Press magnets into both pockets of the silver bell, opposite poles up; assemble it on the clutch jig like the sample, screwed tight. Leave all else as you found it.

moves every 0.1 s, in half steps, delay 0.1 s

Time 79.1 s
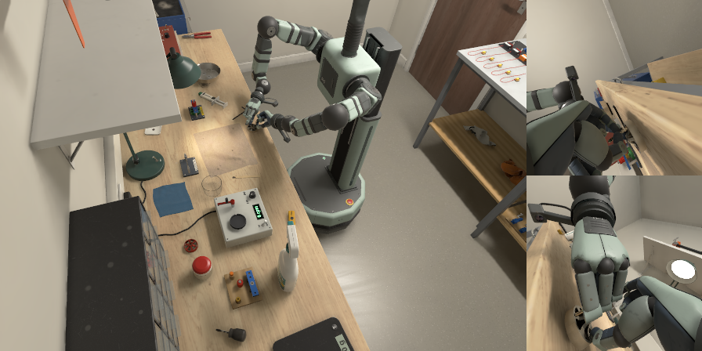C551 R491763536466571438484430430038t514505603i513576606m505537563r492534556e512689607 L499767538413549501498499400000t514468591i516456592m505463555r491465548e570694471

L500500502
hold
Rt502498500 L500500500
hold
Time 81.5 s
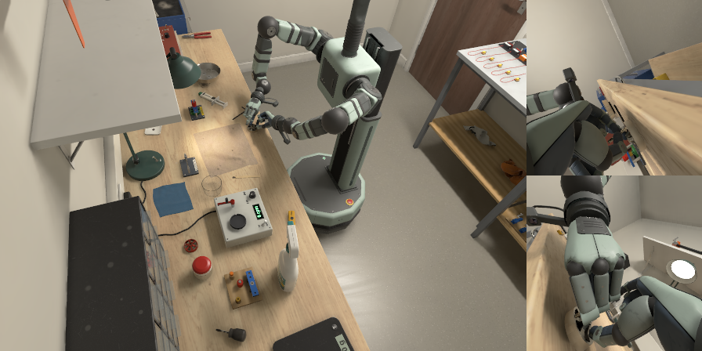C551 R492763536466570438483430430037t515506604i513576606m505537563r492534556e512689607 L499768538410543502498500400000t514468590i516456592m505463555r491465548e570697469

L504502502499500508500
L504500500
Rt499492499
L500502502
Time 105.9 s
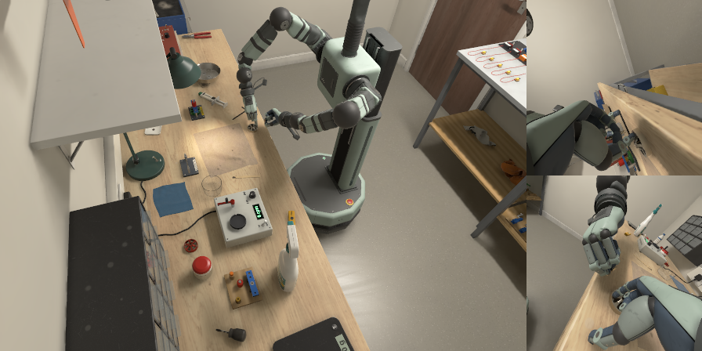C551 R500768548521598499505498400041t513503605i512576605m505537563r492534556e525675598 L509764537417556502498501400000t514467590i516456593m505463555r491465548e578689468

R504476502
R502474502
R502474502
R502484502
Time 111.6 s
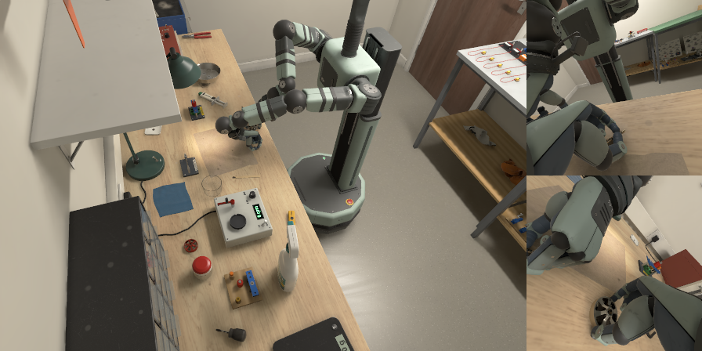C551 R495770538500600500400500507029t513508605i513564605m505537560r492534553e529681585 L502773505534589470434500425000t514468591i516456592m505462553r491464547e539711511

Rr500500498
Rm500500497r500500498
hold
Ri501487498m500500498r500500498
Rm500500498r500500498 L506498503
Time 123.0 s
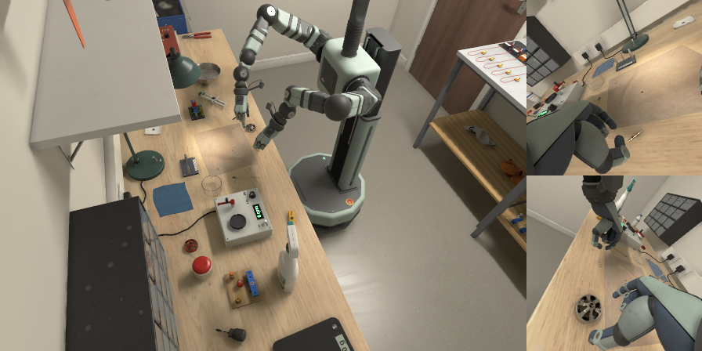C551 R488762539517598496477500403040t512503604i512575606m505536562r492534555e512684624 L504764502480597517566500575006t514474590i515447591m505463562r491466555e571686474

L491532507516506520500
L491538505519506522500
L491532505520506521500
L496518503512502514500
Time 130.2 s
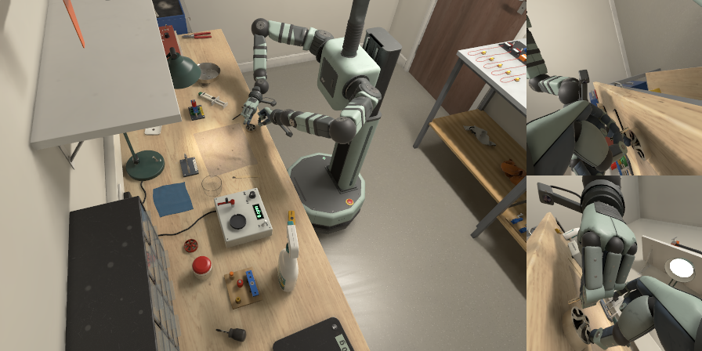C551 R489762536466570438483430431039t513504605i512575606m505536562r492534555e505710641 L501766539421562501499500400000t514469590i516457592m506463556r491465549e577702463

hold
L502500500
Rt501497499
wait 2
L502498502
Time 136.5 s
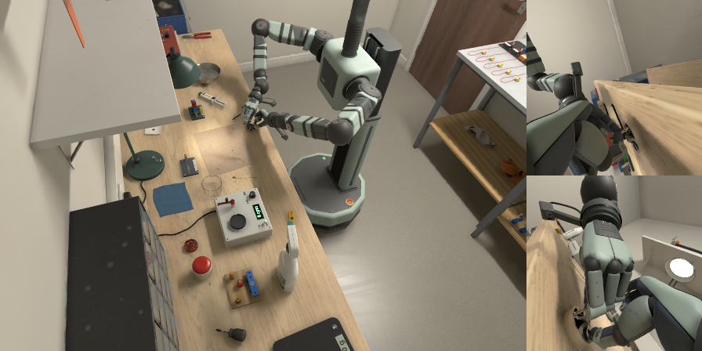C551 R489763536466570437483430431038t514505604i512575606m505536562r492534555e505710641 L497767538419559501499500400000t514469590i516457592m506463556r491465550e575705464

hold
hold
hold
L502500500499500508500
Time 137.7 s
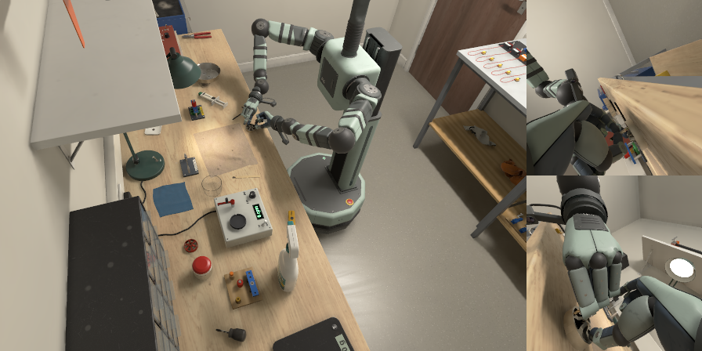C551 R489763536466570437484430431038t514505604i512575606m505536562r492534555e505710641 L498767537409542502498501400000t514469590i516457592m506463556r491465550e578712461

L500500500
hold
hold
hold
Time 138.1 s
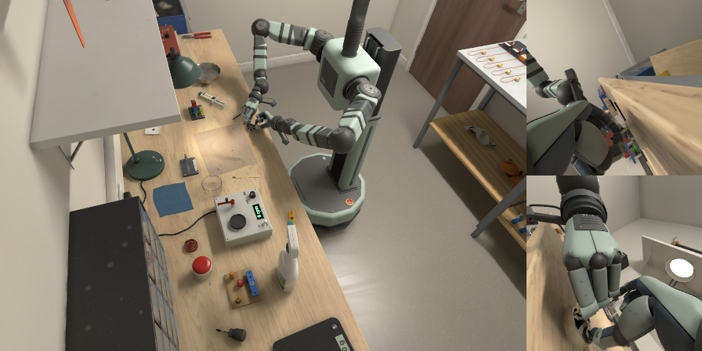C551 R489763536466570437484430431038t514505604i512575606m505536562r492534555e505710641 L497767537409542502499501400000t514469590i516457592m506463556r491465550e578712461

hold
hold
hold
Rt502495500
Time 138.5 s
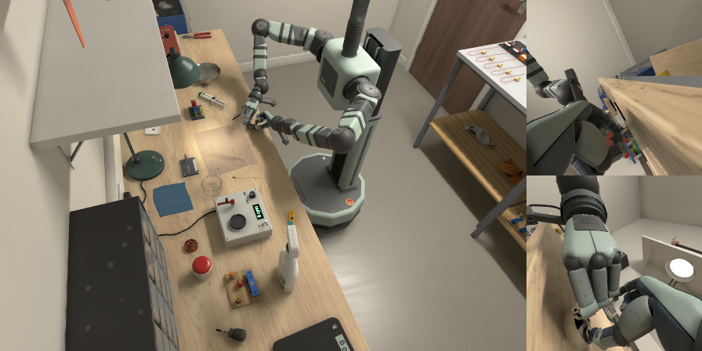C551 R489763536466570437484430431038t514505604i512575606m505536562r492534555e505710641 L497767537409542502499501400000t514469590i516457592m506463556r491465550e578712461

hold
hold
hold
L500498502497500490500
L500496504496500479500
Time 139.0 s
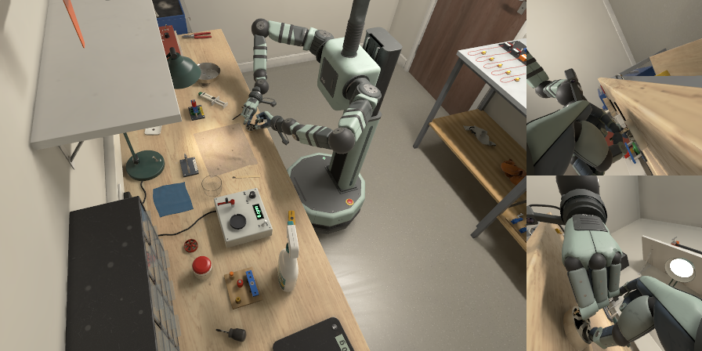C551 R489763536466570437484430431038t514505604i512575606m505536562r492534555e505710641 L498767537410543502499501400000t514469590i516457592m506463556r491465550e578712461

L498494504495500477500
L500496502495500477500
Rt501494499 L500498500496500485500
L500500500
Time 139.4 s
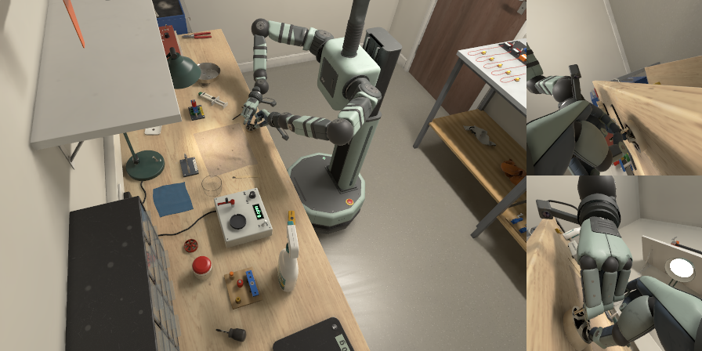C551 R489763536466570437484430431038t514505604i512575606m505536562r492534555e505710641 L497767538418557500498497400000t514469590i516457592m506463556r491465550e575705464

hold
L502502502
hold
L500500500
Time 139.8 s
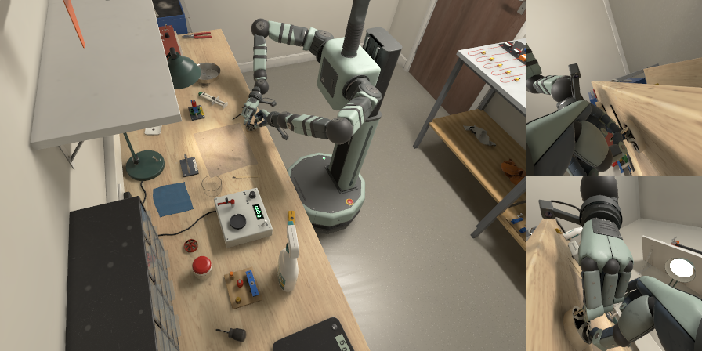C551 R489763536466570437484430431039t514504604i512575606m505536562r492534555e505710641 L497767538418558500498497400000t514469590i516457592m506463556r491465550e574704464

Rt501496500
Rt502496500
L500498502
Rt502496500
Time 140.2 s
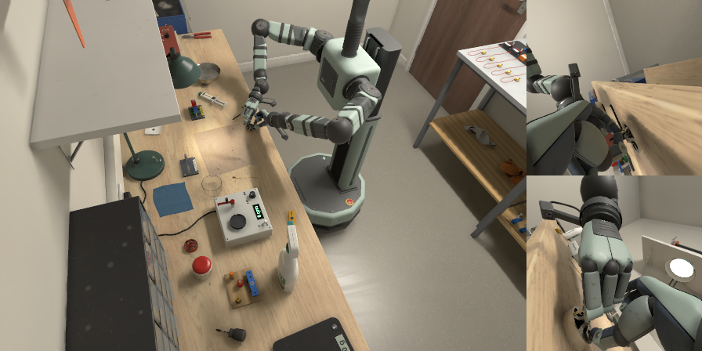C551 R489763536466570437484430431038t514505604i512575606m505536562r492534555e505710641 L497767538418558500498497400000t514469590i516457592m506463556r491465550e574704464

hold
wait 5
L500500500
hold
hold
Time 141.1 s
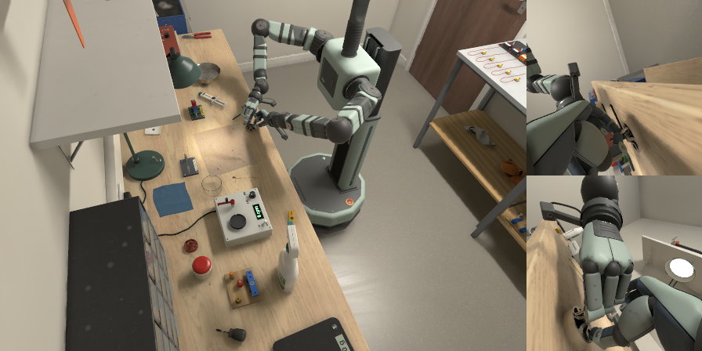C551 R489763536466570437484430431038t514505604i512575606m505536562r492534555e505710641 L496767538418558500498497400000t514469590i516457592m506463556r491465550e574704465

hold
hold
hold
hold
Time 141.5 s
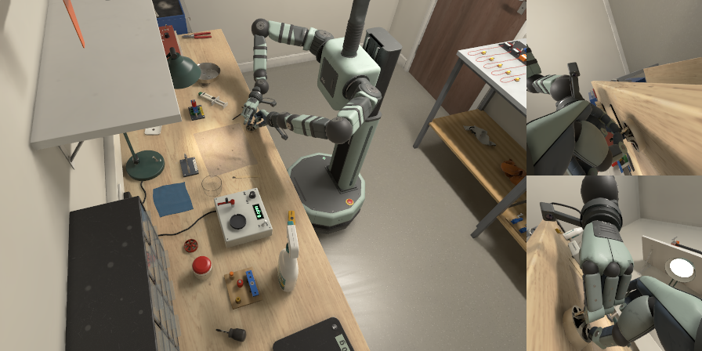C551 R489763536466570437484430431038t515505604i512575606m505536562r492534555e505710641 L496767538418558500498497400000t514469590i516457592m506463556r491465550e574704465

hold
hold
hold
Rt500495500
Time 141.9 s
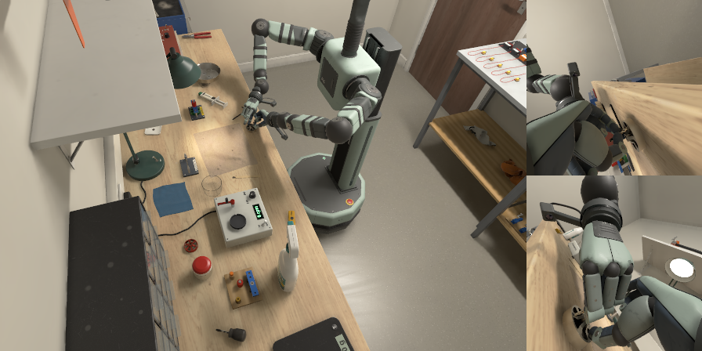C551 R489763536466570437483430431038t515505604i512575606m505536562r492534555e505710641 L496767538418558500498497400000t514469590i516457592m506463556r491465550e574704465

hold
hold
hold
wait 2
Rt499495500
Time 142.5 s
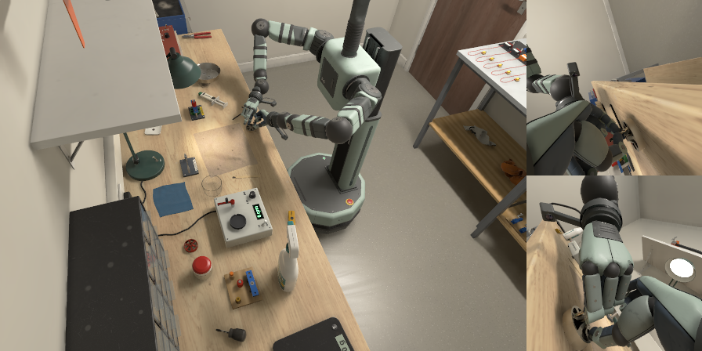C551 R490763536466570437483430431038t515505604i512575606m505536562r492534555e505710641 L496767538418558500498497400000t514469590i516457592m506463556r491465550e574704465

hold
hold
hold
Rt499494499
hold
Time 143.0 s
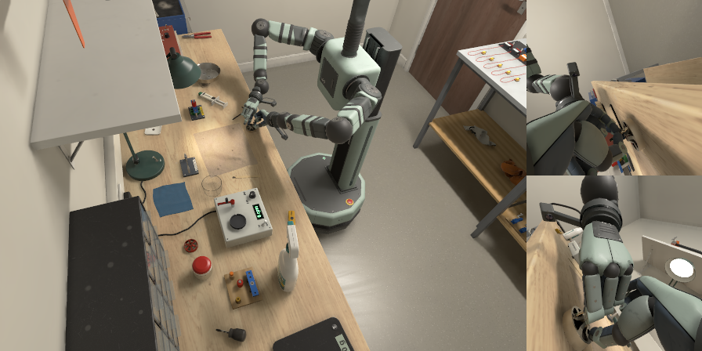C551 R490763536466570437483430431038t514505604i512575606m505536562r492534555e505710641 L496767538418558500498497400000t514469590i516457592m506463556r491465550e574704465

hold
hold
Rt500494500
Rt501495500
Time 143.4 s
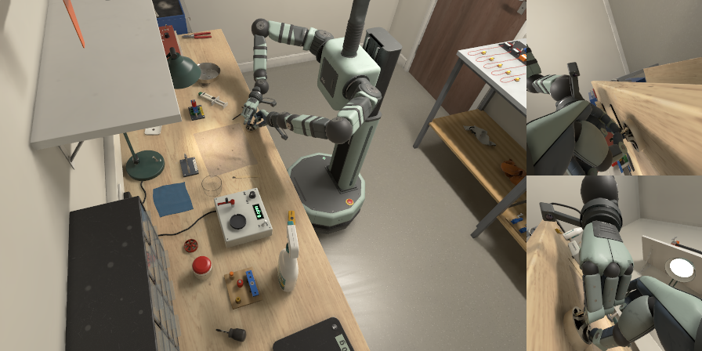C551 R489763536466570437483430431039t513504604i512575606m505536562r492534555e505710641 L496767538418558500498497400000t514469590i516457592m506463556r491465550e574704465

hold
Rt502495499
hold
hold
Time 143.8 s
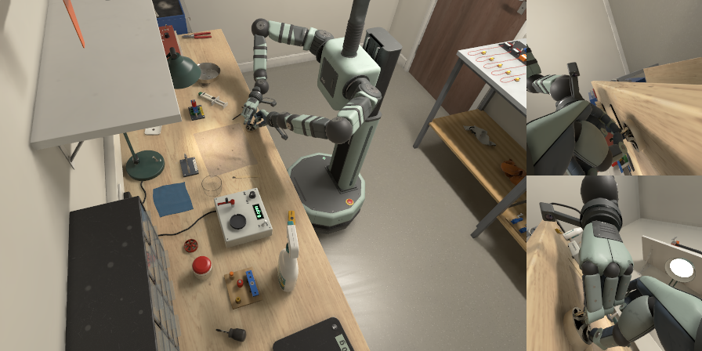C551 R489763536466570437483430431039t514505604i512575606m505536562r492534555e505710641 L496767538418558500498497400000t514469590i516457592m506463556r491465550e574704465

hold
Rt501496500
hold
Rt501497500
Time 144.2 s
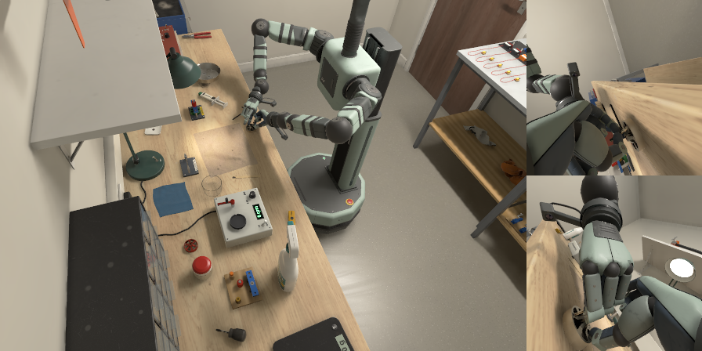C551 R489763536466570437483430431039t515504603i512575606m505536562r492534555e505710641 L496767538418558500498497400000t514469590i516457592m506463556r491465550e574704465

Rt501497500
Rt501497500
Rt501497500
hold
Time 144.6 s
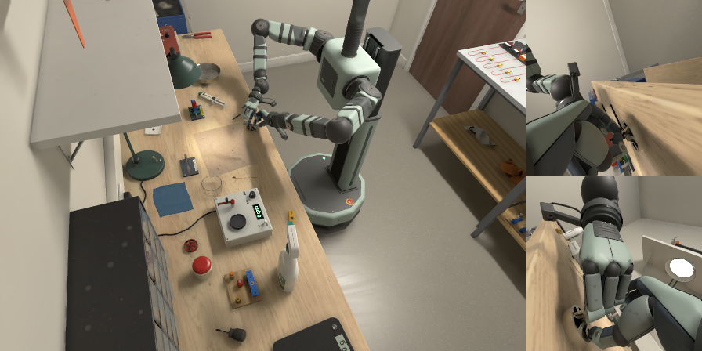C551 R489763536466570437483430431038t515505604i512575606m505536562r492534555e505710641 L496767538418558500498497400000t514469590i516457592m506463556r491465550e574704465

hold
hold
hold
hold
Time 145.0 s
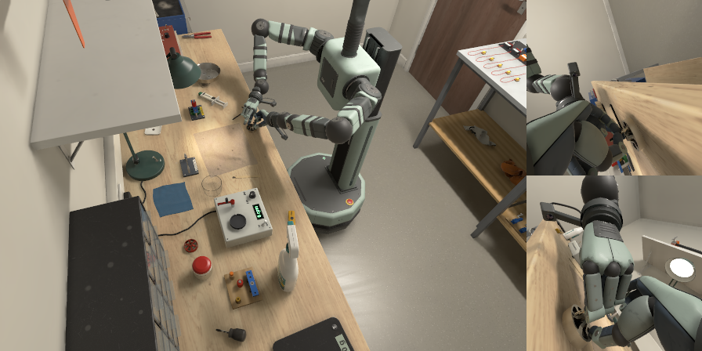C551 R489763536466570437483430431037t516506604i512575606m505536562r492534555e505710641 L496767538418558500498497400000t514469590i516457592m506463556r491465550e574704465

Rt499496500
hold
hold
hold
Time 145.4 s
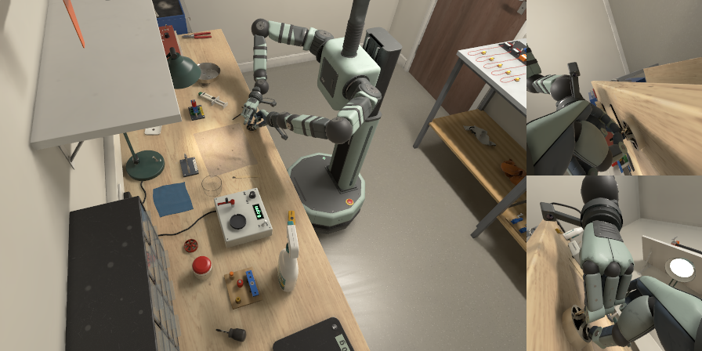C551 R489763536466570437483430431038t515506604i512575606m505536562r492534555e505710641 L496767538418558500498497400000t514469590i516457592m506463556r491465550e574704465

hold
L504498502502500502500
L506496503502500504500
Rt499495500 L509498505500500504500
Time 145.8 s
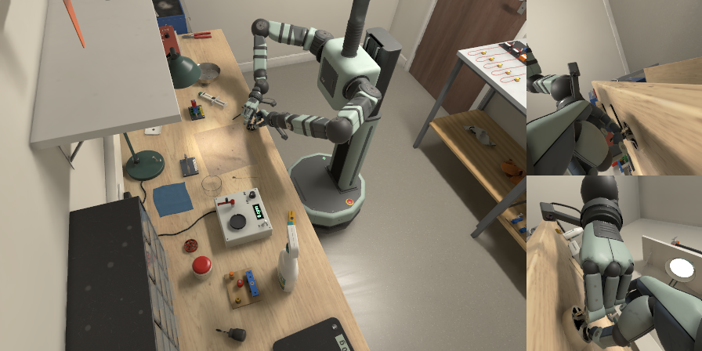C551 R489763536466570437483430431038t515506604i512575606m505536562r492534555e505710641 L496767538418557500498497400000t514469590i516457592m506463556r491465550e574704465

L511498505500500504500
L507500505
L504500502500500502500
hold
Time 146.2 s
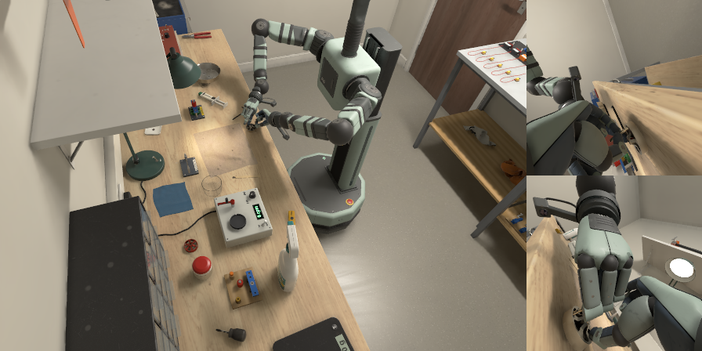C551 R490763536466570437483430431038t514505604i512575606m505536562r492534555e505710641 L498767539417555500499497400000t514469590i516457592m506463556r491465550e575705464

L500500502
L500500500
Rt500495500
L500500500
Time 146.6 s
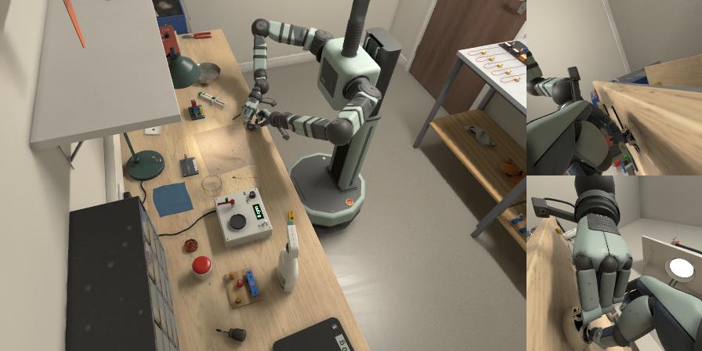C551 R489763536466570437483430431038t514505604i512575606m505536562r492534555e505710641 L498767539416555500498497400000t514469590i516457592m506463556r491465550e574705464

L500500502
L500500502
Rt501494500 L500500500
L500500500
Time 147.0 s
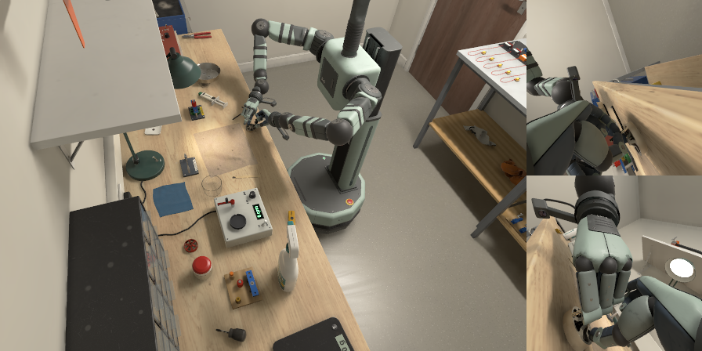C551 R489763536466570437483430431038t514505604i512575606m505536562r492534555e505710641 L498767539416555500498497400000t514469590i516457592m506463556r491465550e574705464

hold
L500498502
Rt501493499
hold
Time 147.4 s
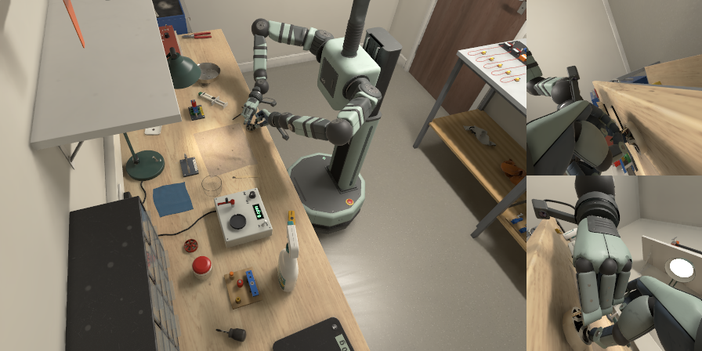C551 R489763536466570437484430431038t514505605i512575606m505536562r492534555e505710641 L497767539416555500498497400000t514469590i516457592m506463556r491465550e574705464

hold
hold
hold
L500498498
L500500498
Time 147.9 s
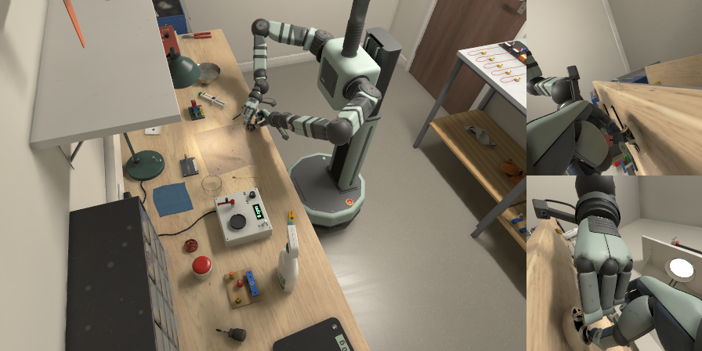C551 R489763536466570437484430431039t514504604i512575606m505536562r492534555e505710641 L497767539416555500498497400000t514469590i516457592m506463556r491465550e574705464

L500500498
Rt501494500 L500500500
hold
Rt502495499
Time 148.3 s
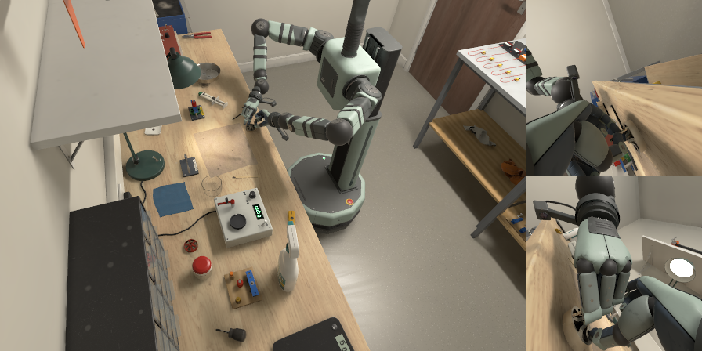C551 R489763536466570437484430431039t514504604i512575606m505536562r492534555e505710641 L497767538416555500498497400000t514469590i516457592m506463556r491465550e574705464

L500500500
hold
L500498502
L500498502
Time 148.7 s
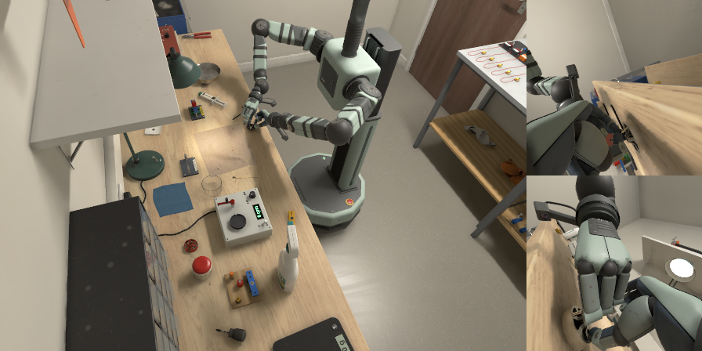C551 R489763536466570437483430431039t515504604i512575606m505536562r492534555e505710641 L497768538416555500498497400000t514469590i516457592m506463556r491465550e574705464

Rt501496500
Lt501497499i500502499m500500501r500500501
Rt501497500
hold
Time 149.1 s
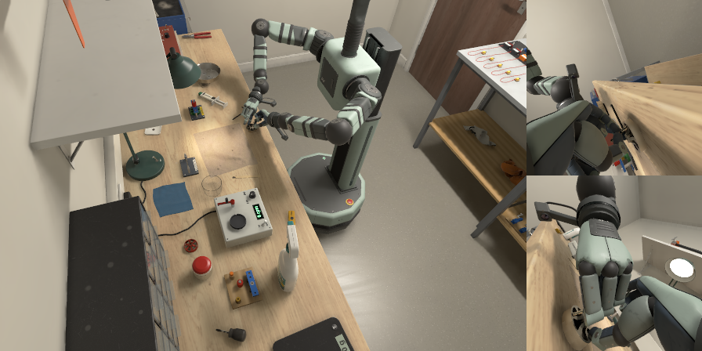C551 R489763536466570437483430431038t515505604i512575606m505536562r492534555e505710641 L497767538416555500498497400000t514469590i516457592m506463557r491465550e574705464

hold
hold
hold
Rt500497500
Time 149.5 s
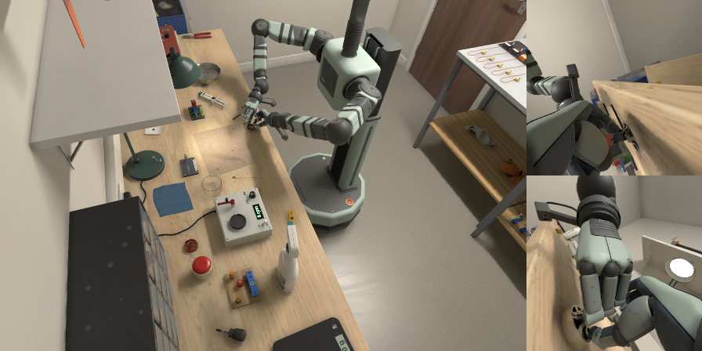C551 R489763536466570437483430431038t516505604i512575606m505536562r492534555e505710641 L497767538416555500498497400000t515468590i516456592m506463557r491465551e574705464

hold
hold
hold
hold
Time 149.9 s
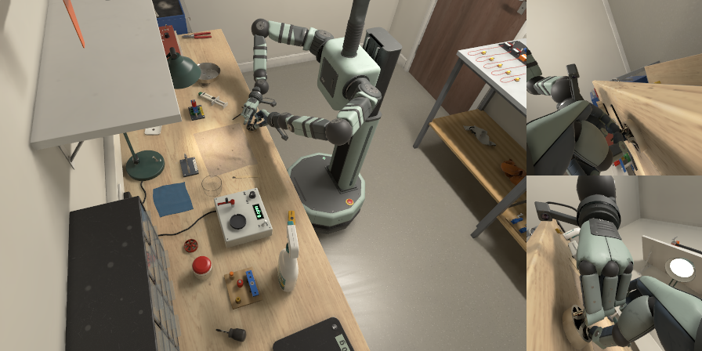C551 R489763536466570437483430431037t515506604i512575606m505536562r492534555e505710641 L497767538416555500498497400000t515468590i516456592m506463557r491465551e574705464

hold
hold
Rt500496500
hold
hold
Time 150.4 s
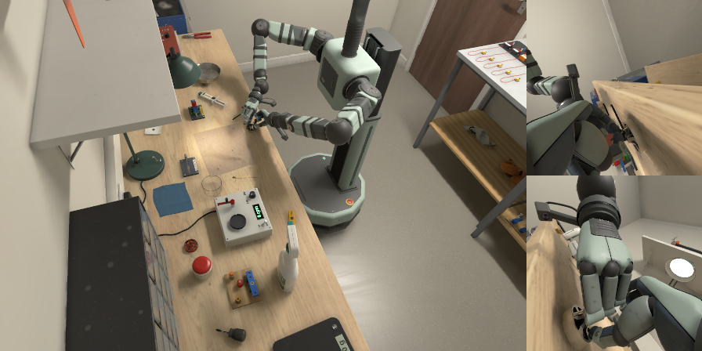C551 R489763536466570437483430431037t515506604i512575606m505536562r492534555e505710641 L497767538416555500498497400000t515468590i516456592m506463557r491465551e574705464

hold
Rt500495500
hold
hold
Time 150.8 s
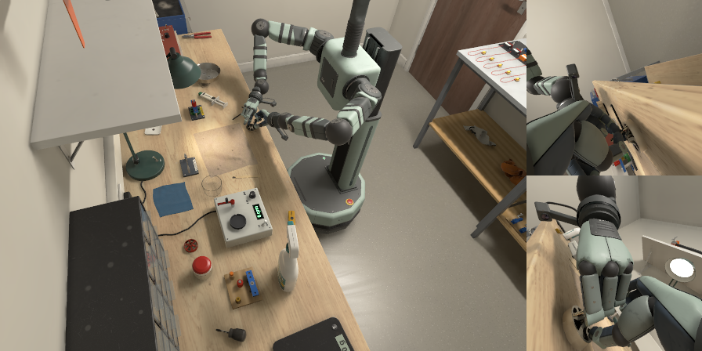C551 R489763536466570437483430431038t515505604i512575606m505536562r492534555e505710641 L497767538416555500498497400000t515468590i516456592m506463557r491465551e574705464

hold
hold
hold
hold
Rt500495500 L502500500499500506500e505516493
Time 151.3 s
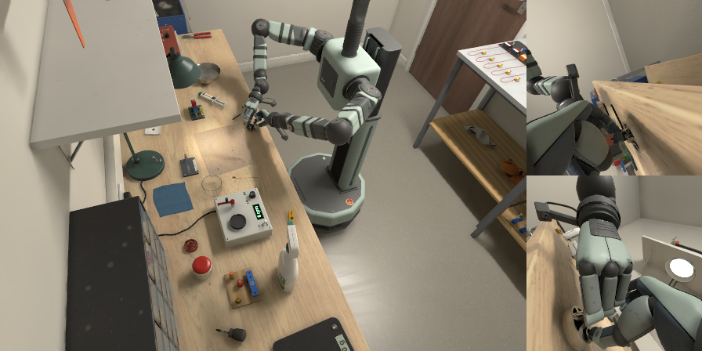C551 R489763536466570437483430431038t515505604i512575606m505536562r492534555e505710641 L497767538416555500498497400000t515468590i516456592m506463557r491465551e574705464

L504500500501500512500e507524491
L504500500500500514500
Rt500494500 L504500500500500514500
L504500500502500514500
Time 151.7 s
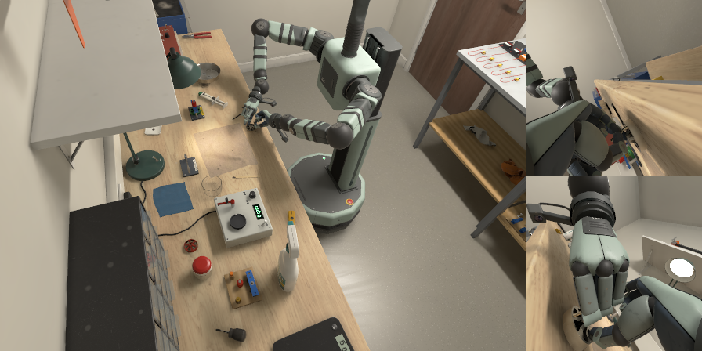C551 R490763536466570437484430431038t514505604i512575606m505536562r492534555e505710641 L497767538412548500499497400000t515468590i516456592m506463557r491465551e575709463

L504500500500500514500
Rt500494499
hold
Rt500494499 L502500502
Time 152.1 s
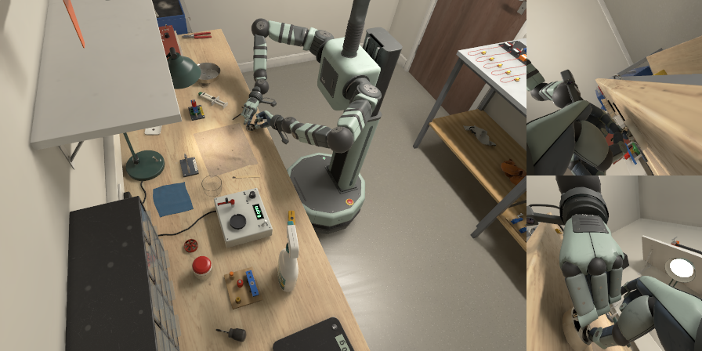C551 R490763536466570437483430431038t514505604i512575606m505536562r492534555e505710641 L497767538409541500499497400000t515468590i516456592m506463557r491465551e576712462

L504500502
hold
Rt501495500 L504498498
hold
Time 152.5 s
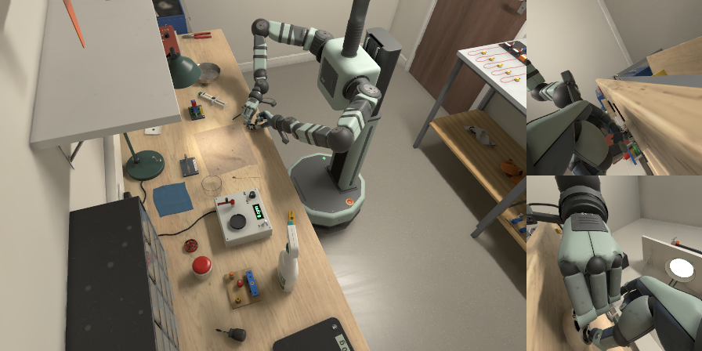C551 R489763536466570437483430431039t514504604i512575606m505536562r492534555e505710641 L497767538409541500499497400000t515468590i516456592m506463557r491465551e576712462

Rt502496500 L504500502
L504500502
hold
hold
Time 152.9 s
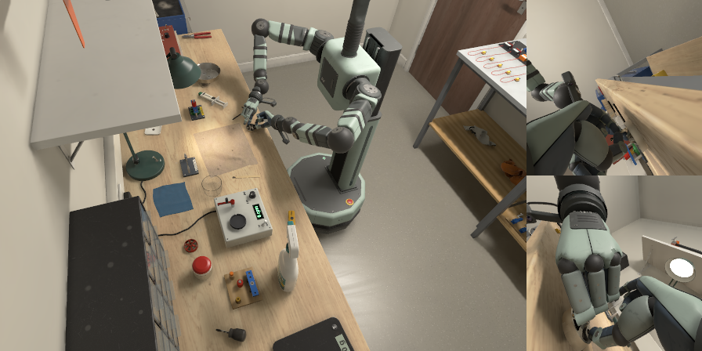C551 R489763536466570437483430431038t515505604i512575606m505536562r492534555e505710641 L498768538409541500499497400000t515468590i516456592m506463557r491465551e577712462

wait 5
R502504502
L500500500
L502502500
Rt500494500
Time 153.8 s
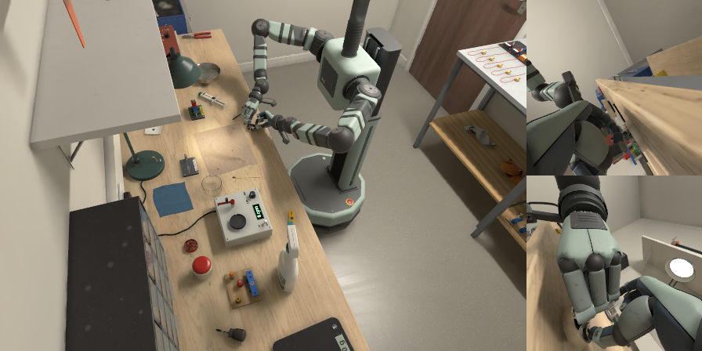C551 R490763536466570437484430431038t515506604i512575606m505536562r492534555e505710641 L498768538409541500499497400000t515468590i516456592m506463557r491465551e577712462

L506500501
L506500501
Rt500493499 L508500501
L508500499
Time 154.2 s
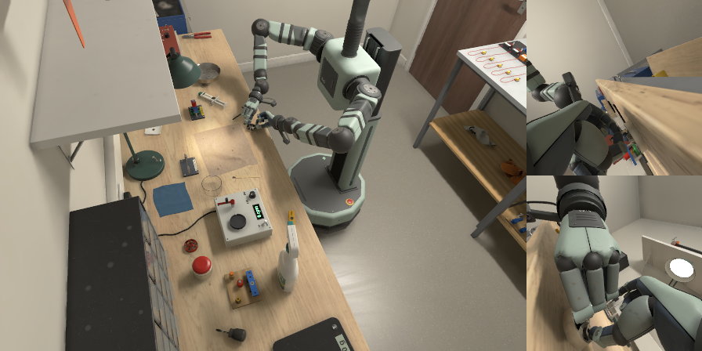C551 R490763536466570437484430431037t515506604i512575606m505536562r492534555e505710641 L499768538409541500499497400000t515468590i516456592m506463557r491465551e577712461

L508498499
L506494501
R500502502 L508492501
R500492502 L512490499501500494500
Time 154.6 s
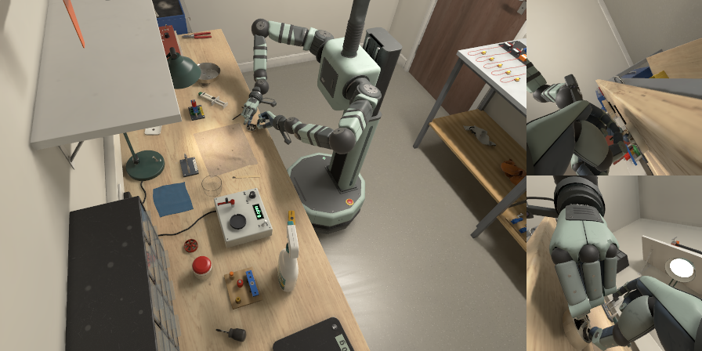C551 R490763536466570437484430431038t515505604i512575606m505536562r492534555e505710641 L500767538409541500499497400000t515468590i516456592m506463557r491465551e578712461

R502484502502500500500t501494500 L516486498501500488500
R503480506507496495500 L523484497500500486500
R505482513514492486500t498502501 L527484497500500486500
R508492519527486477500t497503501 L524486499500500484500
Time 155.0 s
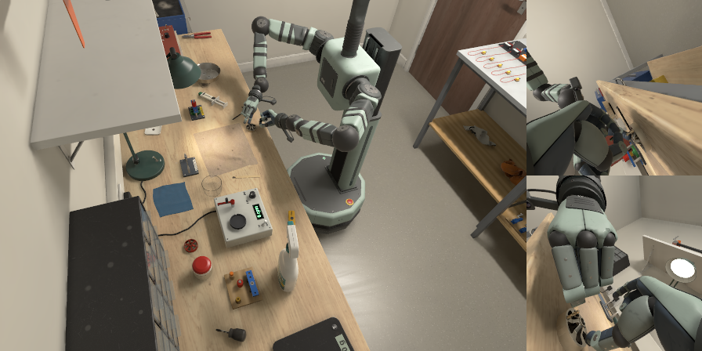C551 R490761536468572439483432429044t516499604i512575606m505536562r492534555e505706642 L503765537412547500499498400000t515468590i516456592m506463557r491465551e581708460

R509500525536480472500 L520488500500500486500
R509504529542476471500t499502500 L510492499499500492500
R509506527546474471500
R509506527548472472500 L502500500
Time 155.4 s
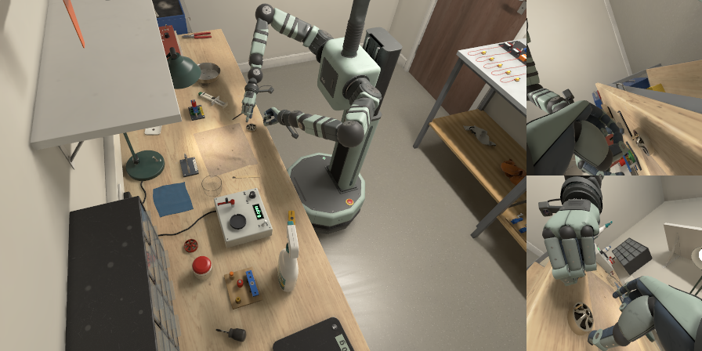C551 R492761542491589456483455412041t513502604i512575606m505536562r492534555e510692643 L507763537417555500499498400000t515468590i516456592m506463557r491465551e583703460

R511506526546472473500
R513506522541472479500
R516506516534476484500
R521508509521484490500 Lt500498499i501503498
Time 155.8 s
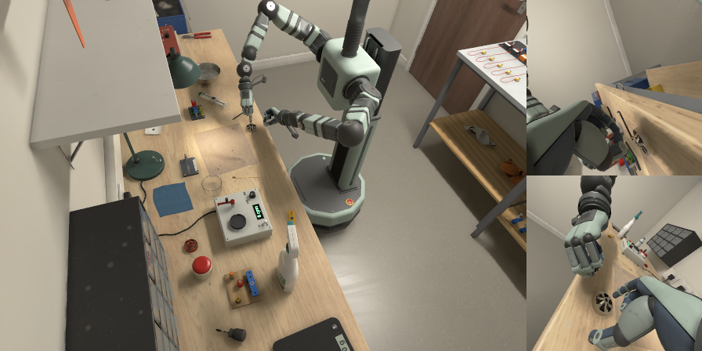C551 R495763548516598489497489401040t513503604i512575606m505536562r492534555e512684634 L507763537417556500499498400000t515468590i516456592m506463557r491465551e583703460

R524510501510492497500
R518506500
hold
R502500502
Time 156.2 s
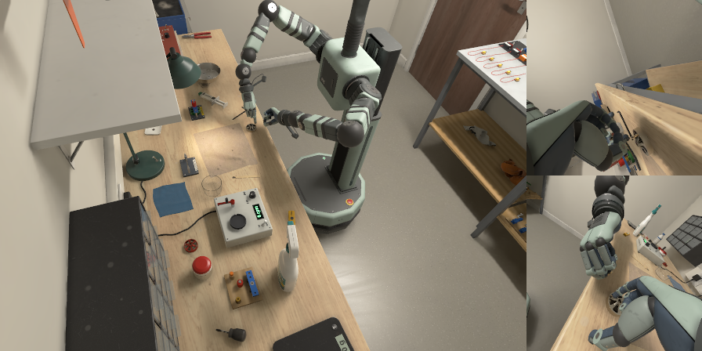C551 R499765549520598501505500400040t513503604i512575606m505536562r492534555e513682629 L507763537417556500499498400000t515468590i516456592m506463557r491465551e583703460

hold
hold
hold
R500492500 L500488504502474482500
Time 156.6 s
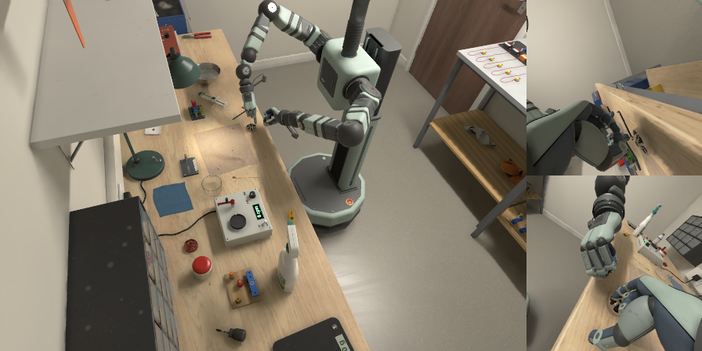C551 R499765549520598501505500400040t513503604i512575606m505536562r492534555e513682629 L507763537417556500499498400000t515468590i516456592m506463557r491465551e583703460

R496488500 L497476506504450464500e458428543
R484492498 L497470508509442459500e455412559
R474498495500500498500 L496472503513438459500e460412568
R469504490 L491476493518436464500
